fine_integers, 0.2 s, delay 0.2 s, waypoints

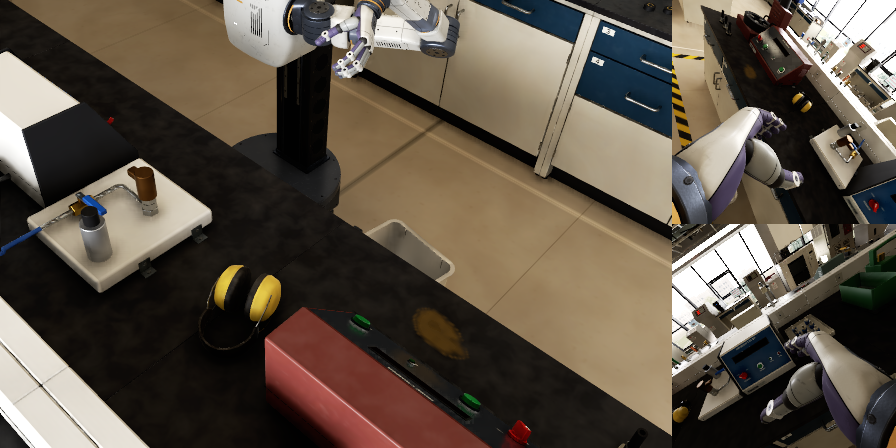R 454 -79 1125, 53 73 -42, 81 -59 0, 96, tips 15 -12 123, 21 106 124, 4 106 125, -13 107 122, -28 104 102. L 362 514 1116, 79 -40 -46, -34 -92 21, 74, tips 15 -4 125, 21 -92 126, 4 -95 125, -12 -95 122, -27 -92 108. Camera 1430 1414 1939, -56 -44 -70, -66 75 6
45416,-7914,112533,-20479,-10451,-13126,9600,1492,-1201,12307,2112,10562,12425,393,10631,12533,-1256,10666,12164,-2815,10435,10224,36194,51358,111572,23967,-2775,13803,7447,1516,-417,12494,2098,-9243,12610,406,-9485,12532,-1247,-9479,12164,-2676,-9185,10814

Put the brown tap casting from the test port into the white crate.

45447,-7912,112521,-20474,-10454,-13120,9600,1492,-1200,12307,2113,10562,12425,393,10631,12533,-1256,10666,12164,-2815,10434,10224,45327,48980,109034,24782,-2434,14099,7876,1515,-17,12394,2099,-9349,12571,400,-9417,12531,-1257,-9492,12153,-2817,-9535,10723
